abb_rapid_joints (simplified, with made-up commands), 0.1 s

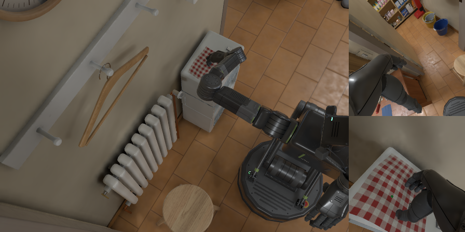R joints 155 85 57 100 -51 -75 -109, -216 -647 764, 0 -1 -100, -2 -100 1, 60, tips 15 9 124, 21 84 125, 4 84 125, -13 85 122, -28 87 109. L joints 169 -9 -103 28 126 -115 41, 357 -27 1394, -9 0 -100, -100 0 9, 96, tips 15 12 123, 21 -106 124, 4 -106 125, -13 -107 122, -28 -104 102. Torso joints 191. Camera 661 -285 2447, -28 -22 -93, -52 85 -5
T_ROB_R: MoveAbsJ [155.1,84.9,56.5,100.5,-51.2,-74.9,-109.2], v10, fine, tool0;
T_ROB_R: g_MoveTo 60.0;
T_ROB_R: Set_thumb [15.2,9.3,124.4];
T_ROB_R: Set_index [20.8,84.2,125.1];
T_ROB_R: Set_middle [3.9,84.4,125.0];
T_ROB_R: Set_ring [-12.7,85.4,121.5];
T_ROB_R: Set_little [-27.9,86.7,108.7];
T_ROB_L: MoveAbsJ [169.5,-8.6,-102.8,28.1,125.6,-114.9,40.6], v10, fine, tool0;
T_ROB_L: g_MoveTo 96.0;
T_ROB_L: Set_thumb [15.0,12.0,123.1];
T_ROB_L: Set_index [21.1,-105.6,124.2];
T_ROB_L: Set_middle [4.0,-106.2,125.3];
T_ROB_L: Set_ring [-12.6,-106.9,121.5];
T_ROB_L: Set_little [-28.2,-104.4,102.2];
Set_torso [191.5];

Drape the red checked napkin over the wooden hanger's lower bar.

T_ROB_R: MoveAbsJ [155.5,85.2,57.2,100.2,-50.7,-74.2,-109.9], v40, fine, tool0;
T_ROB_R: g_MoveTo 59.9;
T_ROB_R: Set_thumb [15.1,8.7,124.6];
T_ROB_R: Set_index [20.7,83.8,125.1];
T_ROB_R: Set_middle [3.9,84.6,125.0];
T_ROB_R: Set_ring [-12.8,85.2,121.5];
